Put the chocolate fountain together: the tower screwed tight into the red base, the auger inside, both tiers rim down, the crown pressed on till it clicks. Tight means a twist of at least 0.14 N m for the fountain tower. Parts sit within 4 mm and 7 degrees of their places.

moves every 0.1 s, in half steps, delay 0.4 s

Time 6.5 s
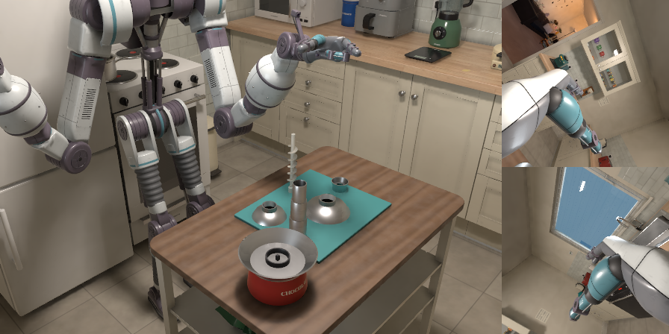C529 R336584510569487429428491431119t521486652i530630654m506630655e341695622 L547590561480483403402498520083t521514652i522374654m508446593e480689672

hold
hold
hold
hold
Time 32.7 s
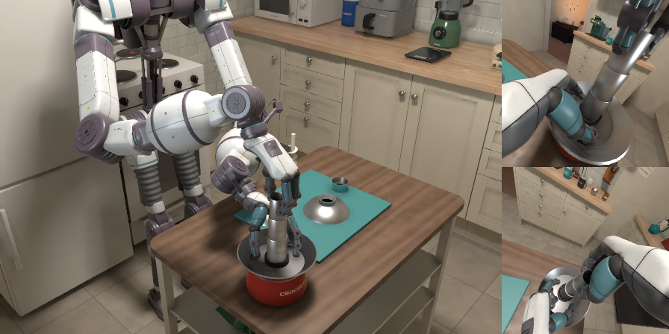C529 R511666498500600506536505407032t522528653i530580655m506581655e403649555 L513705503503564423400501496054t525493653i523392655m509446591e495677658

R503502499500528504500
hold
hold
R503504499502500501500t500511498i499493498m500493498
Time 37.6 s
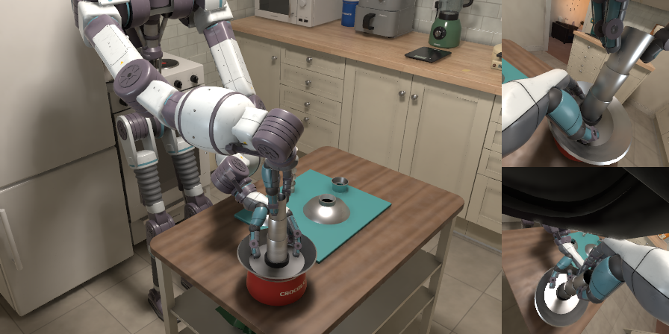C529 R509666499497600495524505597036t522528653i530584655m506585654e430610548 L513705503503564423400501496054t525493653i523392655m509446591e495677658

R502502497500532500500t500506499i499494499e454526483
R502504497501560498500t501512498i499490497m500498498
R500504496503584499500t501516497i499489497m500496498
R500502496504596498500
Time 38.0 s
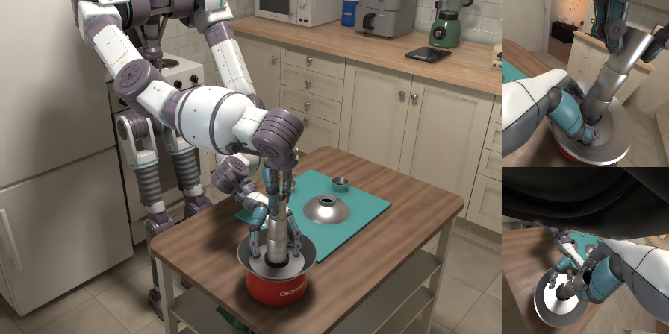C529 R510666499497600495526506596035t521525653i530582655m505580655e428612548 L513705503503564423400501496054t525493653i523392655m509446591e495677658

R502502497502600497500t502514498e386564489
R503502499502598497500i500489497e404568503
R503502499502596497500t503513498e441592529
R502504497502594497500e469602544
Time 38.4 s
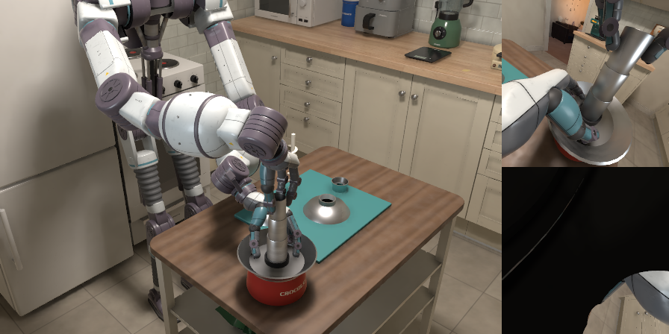C529 R510666499494600496568507573032t520528653i530581655m505580654e410624544 L513705503503564423400501496054t525493653i523392655m509446591e495677658

R502504497501594498500
R502504497501594498500e478550527
R502504497498596499500
R502504497500598500500
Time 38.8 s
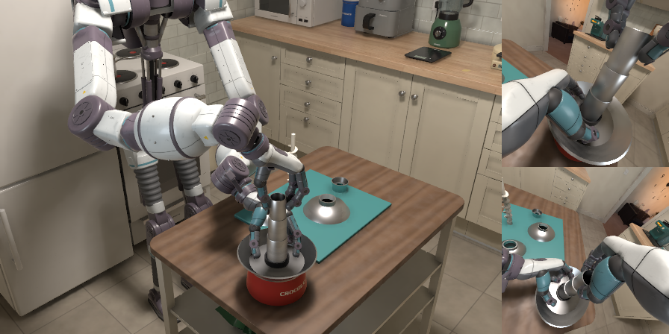C529 R511666499494600501599506509032t520528653i530581655m505581654e397641548 L513705503503564423400501496054t525493653i523392655m509446591e495677658

R502504497500600500500
R502506497499606502500
R502506497501610503500
R503506495501612503500
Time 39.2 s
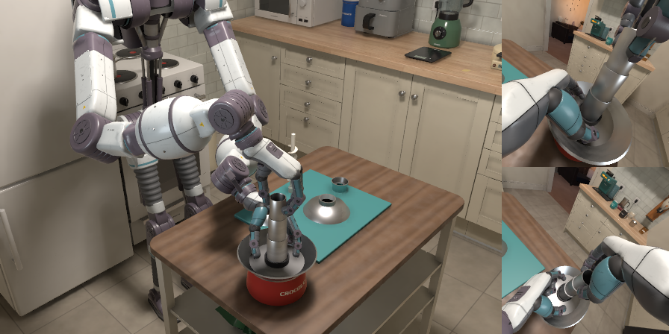C529 R511666498496600504581505442032t520528653i530581655m505580654e395649553 L513705503503564423400501496054t525493653i523392655m509446591e495677658

R502506497500606504500
R504506498500584504500
R504506498500556504500
R504506498498528503500
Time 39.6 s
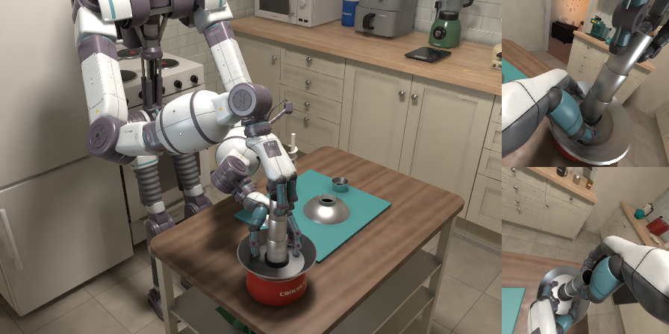C529 R511666498501600506516506401032t521528653i530581655m505580654e410652560 L513705503503564423400501496054t525493653i523392655m509446591e495677658

hold
Rt505514497
hold
Rt503508499i500494499m501498500
